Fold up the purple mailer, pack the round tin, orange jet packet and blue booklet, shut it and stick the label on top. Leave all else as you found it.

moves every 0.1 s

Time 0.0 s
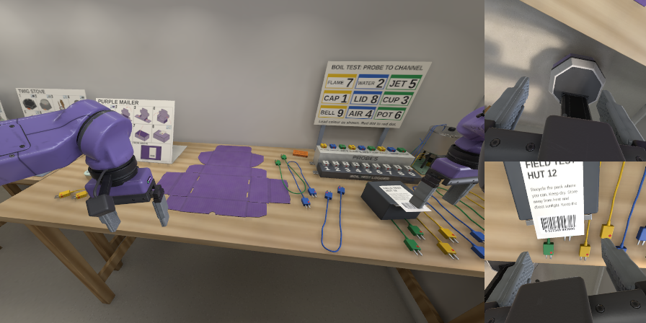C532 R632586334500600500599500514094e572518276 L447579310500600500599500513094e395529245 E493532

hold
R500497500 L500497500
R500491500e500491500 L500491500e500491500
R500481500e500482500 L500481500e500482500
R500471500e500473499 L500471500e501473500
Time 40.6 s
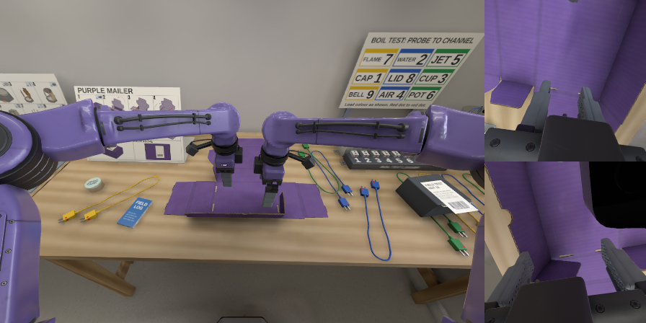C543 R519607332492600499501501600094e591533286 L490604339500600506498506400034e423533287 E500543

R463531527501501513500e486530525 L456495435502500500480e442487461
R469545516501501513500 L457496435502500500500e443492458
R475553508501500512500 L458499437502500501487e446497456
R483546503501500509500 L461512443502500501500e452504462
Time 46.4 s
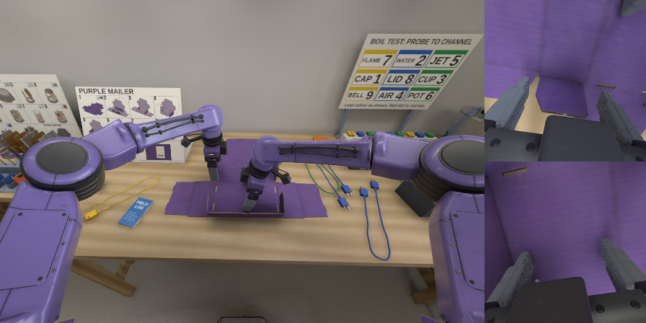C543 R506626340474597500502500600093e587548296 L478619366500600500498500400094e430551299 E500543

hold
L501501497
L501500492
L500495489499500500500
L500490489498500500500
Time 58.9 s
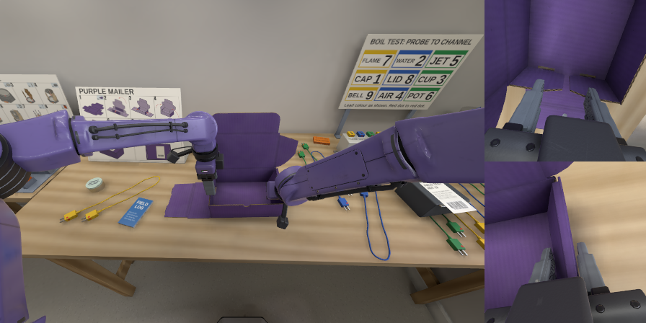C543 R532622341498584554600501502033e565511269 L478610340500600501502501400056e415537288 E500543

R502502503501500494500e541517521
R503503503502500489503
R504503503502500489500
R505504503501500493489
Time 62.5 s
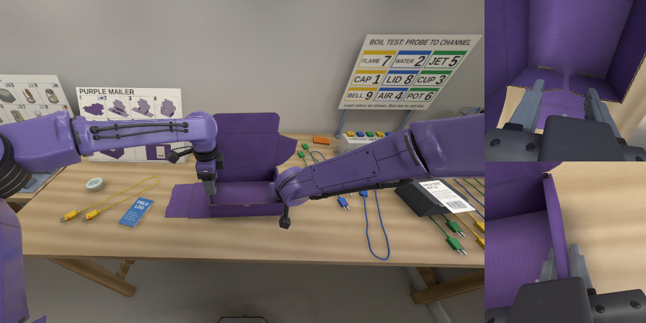C543 R535624342501584554600497503015e577517276 L478610340500600501503501400055e415537288 E500543

R502508504 L488488501499491500493
L479485501499484500500
R502507504 L472486501500479500495e484490484
L468493499500475501500e481493484
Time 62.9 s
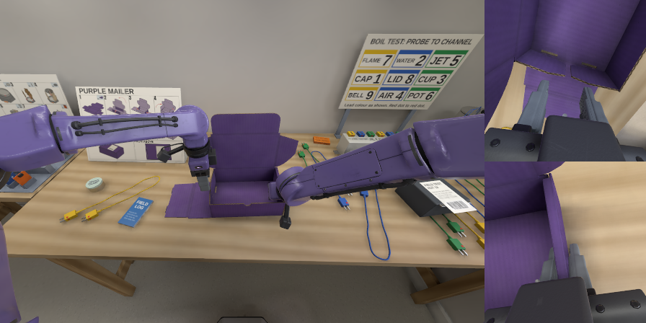C543 R535624342500584554600497503014e578516275 L472606339500600501519501402044e412534285 E500543

L466498499500474501495
L465499499500473501500
L465499499500473501495
L466499499500473500500
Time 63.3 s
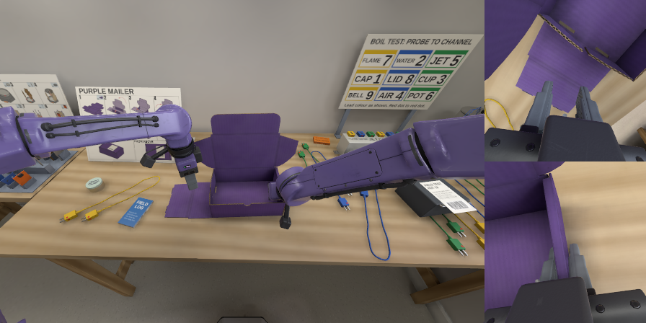C543 R535624342500584554600498504014e578516275 L462605338499600501545501411034e406533279 E500543

R502507504502501497500 L466499499500472500496
L466500499499473501500
L465500499499472501495
L466501499499473501500e486498484
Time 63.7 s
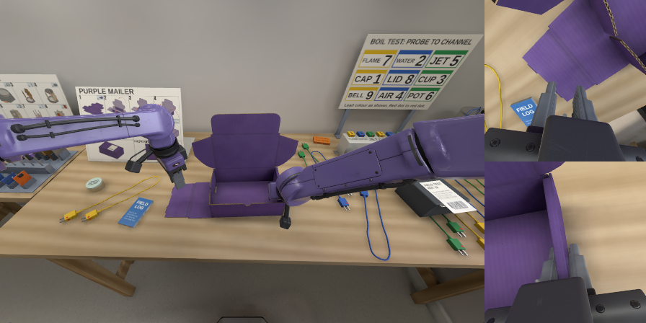C543 R534624342500584554600498504014e578516275 L451605337499600501569501428025e402531274 E500543

L467502500500473501495e486499485
L470505500500473501500e488500488
L473509501500473501495
L477513502500473501500
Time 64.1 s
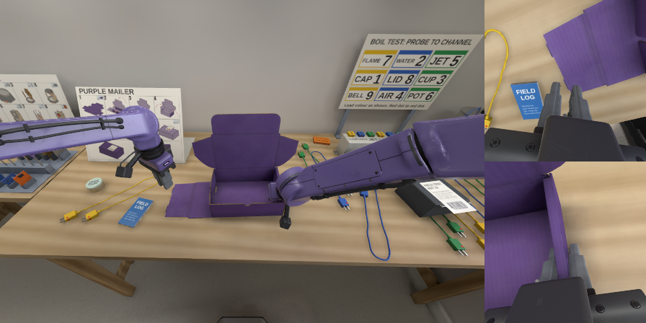C543 R535624342500584554600498503014e578517275 L442606337498600501587502450015e398530270 E500543

L481517504500473501495
L485522505500473501500
L489526506500472501497
L492530506500473500500e505503508
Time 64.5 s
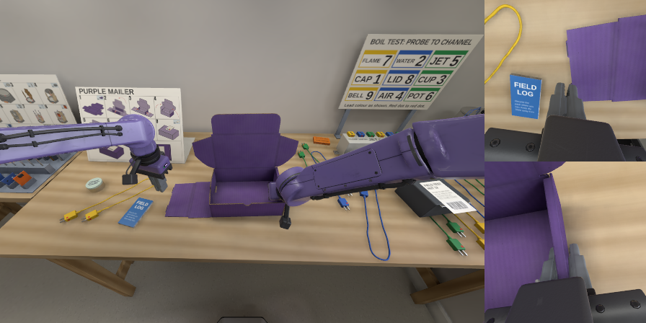C543 R535624342500584554600498503014e578517275 L437613337497600500597503477004e398530269 E500543

L494533507501473500495e507504511
L495534508501473500500e507505512
L496533508500474501500e509504513
L497524506500481501500
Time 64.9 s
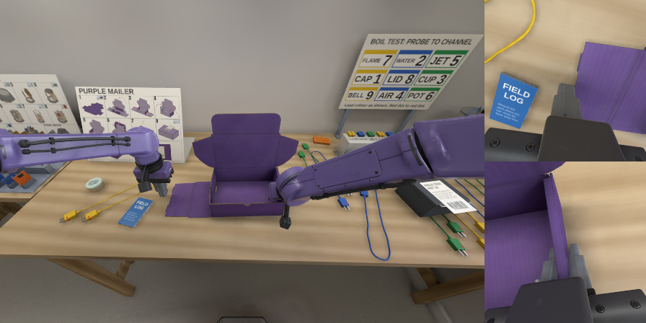C543 R535624342500584554600498503014e578516275 L436622339497600500600503505000e401531273 E500543

L499515504
L500507502500495500500
hold
hold
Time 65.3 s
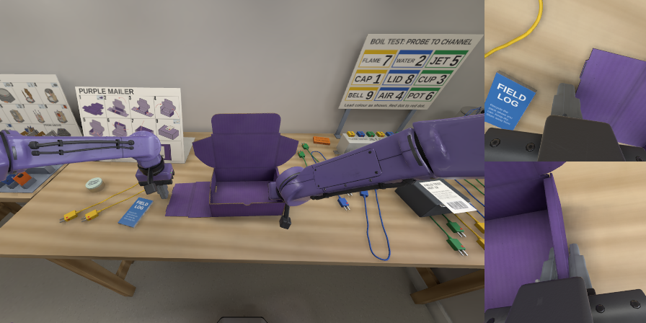C543 R535624342500584554600498503014e578516275 L436625340497600500599503512000e402531275 E500543

hold
L501508503
L502513503
L502514503
L503509503
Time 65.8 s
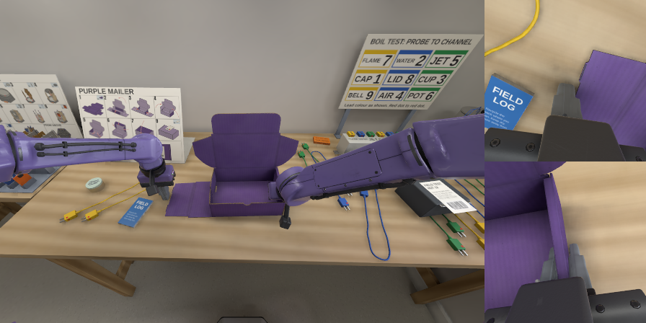C543 R535624342500584554600498503014e578516275 L436627340497600500599503512000e402532276 E500543

L506504502
L510502502
L511502502
hold
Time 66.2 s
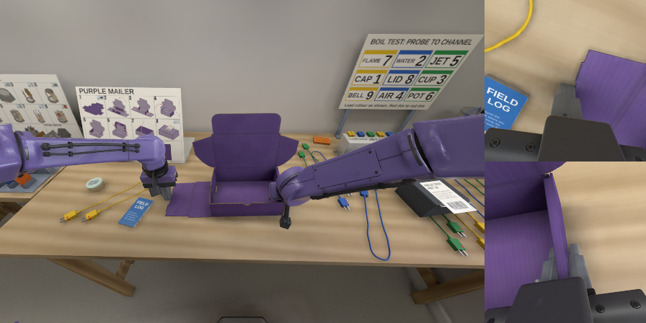C543 R535624342500584554600498503014e578517275 L437628340496600500599504512000e404532277 E500543

L507500502500500498500
L506497502500500497500
L506493502500500495500
L506487502500500493500
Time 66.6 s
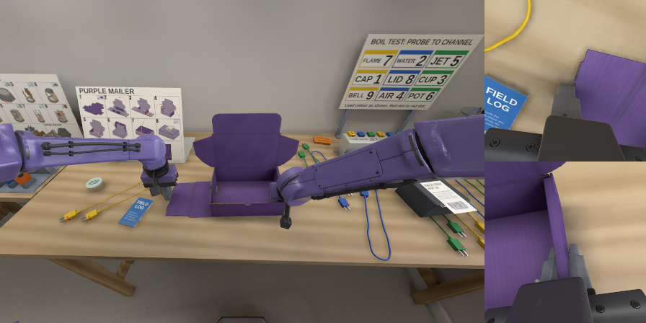C543 R535624342500584554600498503014e578516275 L438627340497600500599503511000e404532277 E500543

L508482502501500487500
L511479502501501482500
L514477502501502477500e467518482
L518478502501503474500e467522483
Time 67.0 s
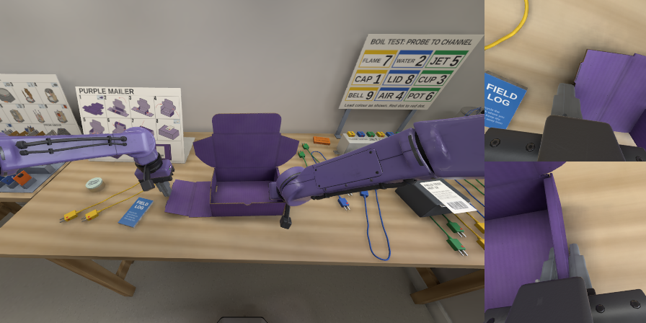C543 R535624342500584554600498503014e578516275 L439621340511599501599489510000e398534272 E500543

L521480502501503473500e468526485
L524485502501503472500
L524492502501503473500
L523498502502502474514
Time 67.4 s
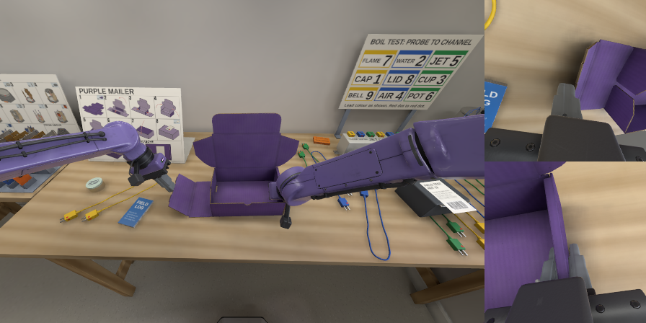C543 R535624342500584554600498503013e578517275 L445615340537593501593463506000e389541268 E500543

L520498503505501477500
L519495503508499480540
L523488502510496486500
L527483502512493491524
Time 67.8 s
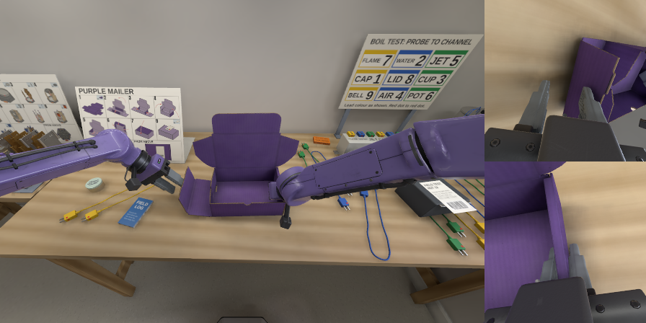C543 R535624342500584554600498503013e578516275 L451614341557582507582443503042e383548265 E500543

L535480502513492496500
L541482502513491500509
L548487502512492502500e515474504
L551493502511492504500e525467511
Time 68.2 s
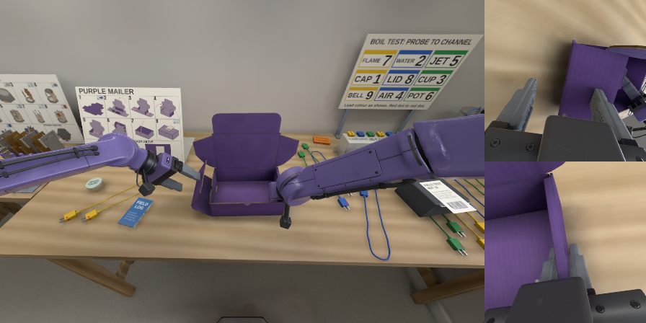C543 R535624342500584554600498503013e578517275 L462608341557579523580441503075e384544263 E500543

L550498502511493507500
L547502502511493512492
L539509502510494517500
L530516501510494520482
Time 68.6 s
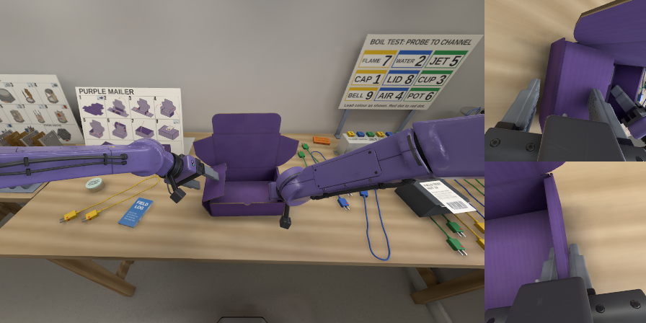C543 R535624342500584554600498503013e578517275 L477608342547580536586448503067e398529267 E500543

L517521501509495523500
L506524501509496524487
L500525501509497526500
L498528501509498526495
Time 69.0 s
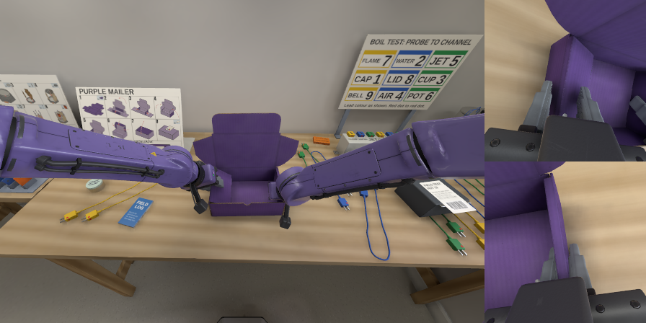C543 R535624342501584554600497503013e577517275 L481613341526585546595470503036e427512267 E500543

L498528502508498526500e615491483
L499528502507499526500e605505484
L498522502506499525500e579511488
L497515502505500523503e551512494
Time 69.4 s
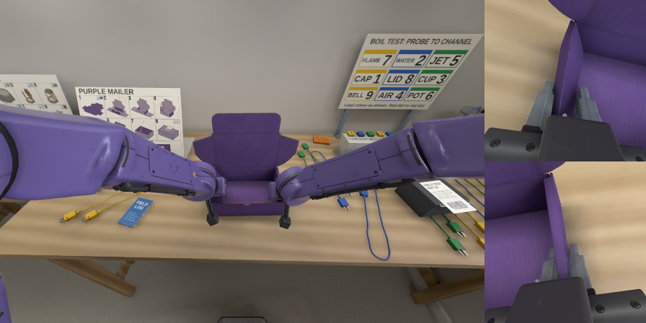C543 R534624342501584554600497503013e577516275 L481621341502585553600496503032e459510262 E500543

L495508502e524507499
L493505503502500508490e507503502
L492504502501500501500e498500502
L494504502500500497490
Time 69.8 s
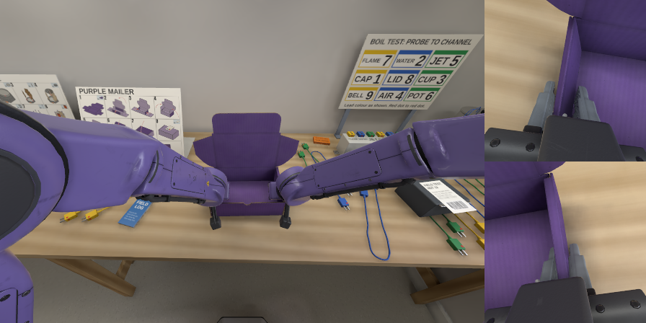C543 R535624342500584554600498503013e578517275 L480622341493583556600507502029e463512262 E500543

L494504502500499497490
L495504502500499498490e499500501
L496504502500499500490e502501501
Le504502501
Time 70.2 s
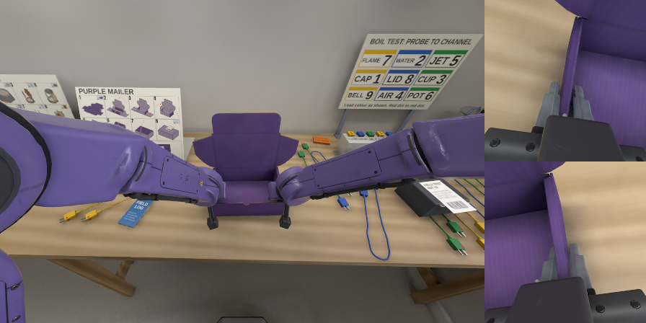C543 R535624342500584554600498503013e577516275 L479622341496583555600503503018e460511263 E500543

L497507502e509503501
L497511502e512505503
L498514502501500503494e514507504
L498517502e517509505
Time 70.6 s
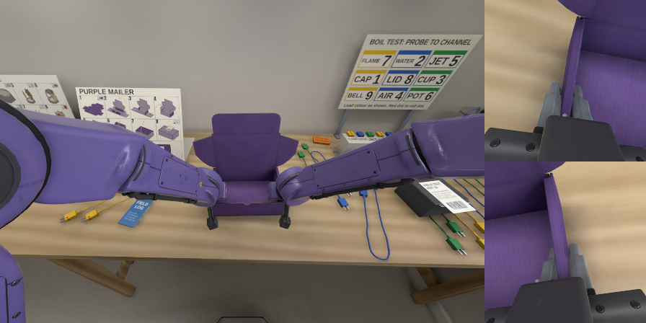C543 R535624342500584554600498503013e577517276 L478623341496583555600503503016e459511264 E500543

L499517502e519509503
Le528508497
hold
R499502503500500500500 L499502503500500500500
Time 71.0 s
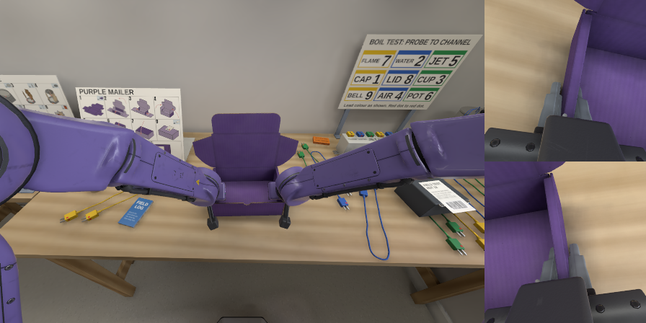C543 R534624342500584554600498503013e577517276 L478624341497585552600500506015e454512268 E500543

hold
hold
hold
hold
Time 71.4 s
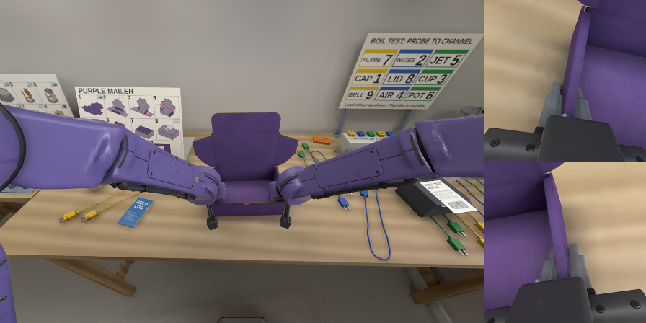C543 R534624342500584554600498503013e578516275 L478624340497586551600501505014e452512267 E500543

L498501507506501504500e524500494
L498503509508502506500e532502493
R500502501 L498506509509502506500e533504495
L499510509e531506498
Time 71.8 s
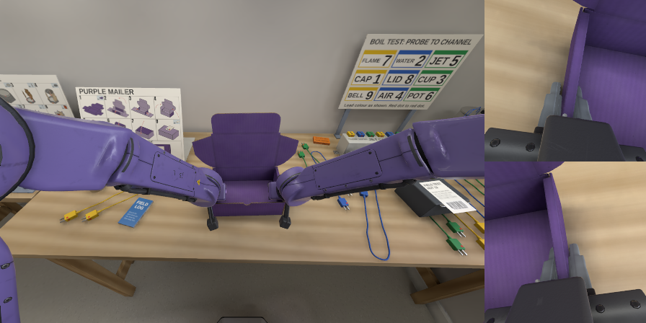C543 R534624343500583555600499503013e577517275 L478624340495585553600504504015e453512268 E500543

hold
hold
hold
hold
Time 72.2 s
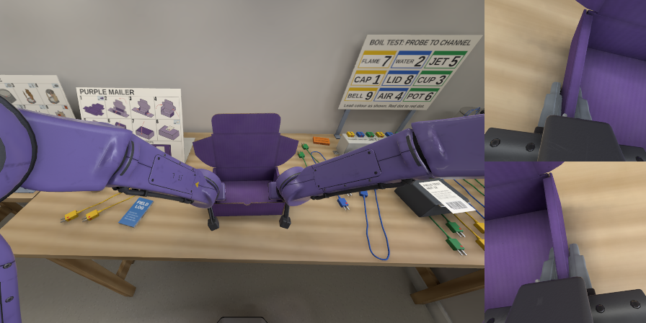C543 R534624343500584555600499503013e577517276 L478624341498584554600499506015e454512268 E500543

hold
R500499503500500500517 L499502509505504506516e511502499
R500502503 L500502503500500500500e500500500
Le502500500
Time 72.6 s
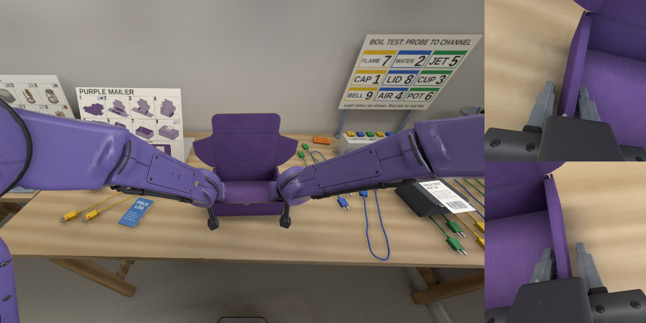C543 R534624342499584554600499503030e578517275 L478624341498584553600499506031e451512268 E500543

hold
hold
R500503503500500500500 L500501505504499500484
hold
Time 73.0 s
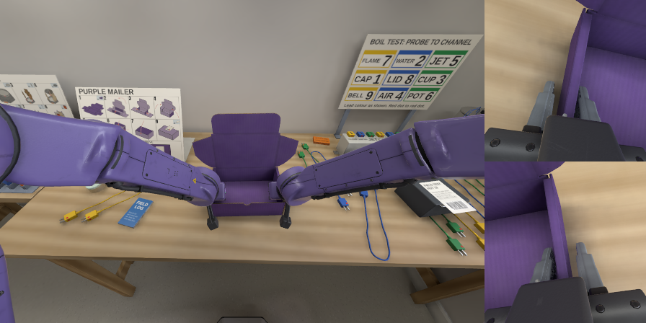C543 R535624342500584554600499503030e578516275 L478624340498586552600498506022e450512269 E500543

hold
R499491503498500500504 L500489506503501501519
R500479503496500501510 L501476507502502502525
R500462501492501501500e527497485 L501460505498502502500
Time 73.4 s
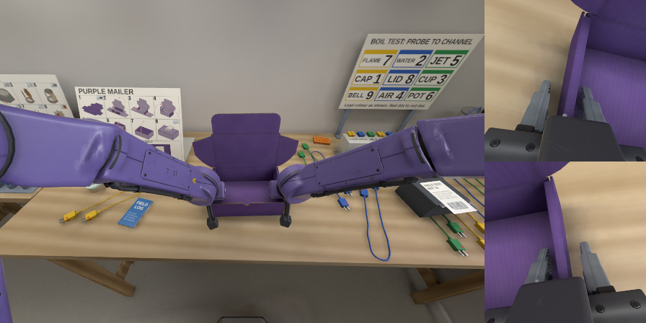C543 R535622342500585553600499503040e578516273 L478622340498585553600499505040e449511267 E500543

R501451496487500501505 L499449498491502501505
R507448490483499500500 L495447491484501500500
R516452485480497500504 L489452488480501500513e434510500
R532465478482494499500 L477461487478501499500
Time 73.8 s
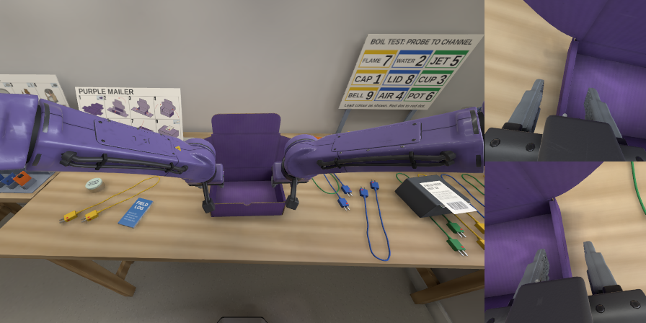C543 R537607341500592540600499503049e590516268 L477607339498590543600500504058e430511266 E500543

R547478472486490498503e556516472 L465469485478502499514
R559489466489488498500e561521465 L455475483478502499500
R564494464492486498504e567533462 L449479482478502499513
R565497463492486497500e571549461 L446481482478501500500
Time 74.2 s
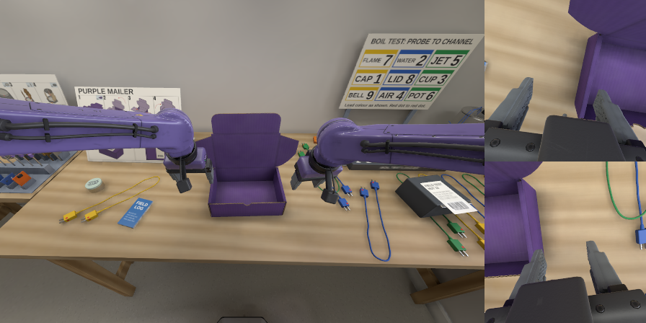C543 R552601332497596528599499514056e608522259 L466598335499597522600500503085e414515263 E500543

R565498464493486497504e572567462 L447483484479501500500
R566499464493486497500e567583463 L461487488484501500500
R567499464493486497504e556593465
R567499464493486496500e544600467 L490497496
